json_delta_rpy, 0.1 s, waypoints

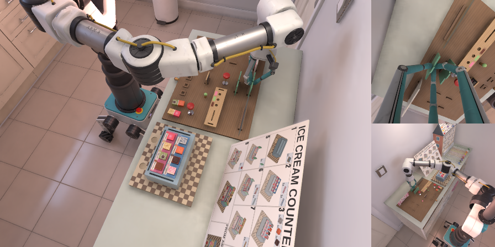R 683 -29 927, 0 1 -100, -100 -8 0, 1, tips 0 -9 200, 5 4 200, -5 4 199. Base. Camera 695 -618 1615, -22 43 -88, 92 39 -4

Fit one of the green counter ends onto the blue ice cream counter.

{"arm": {"position": {"x": -2.2, "y": -7.6, "z": 44.2}, "rotation": {"roll": -0.3, "pitch": 0.0, "yaw": 0.2}, "grip": 0.00, "thumb": {"thumb_x": 0.0, "thumb_y": 8.4, "thumb_z": -2.8}, "index": {"index_x": -8.9, "index_y": -6.4, "index_z": -3.8}, "middle": {"middle_x": 8.0, "middle_y": -5.7, "middle_z": -3.4}}, "base": {"forward": 0.0, "left": -0.1, "turn_left": 0.0}}
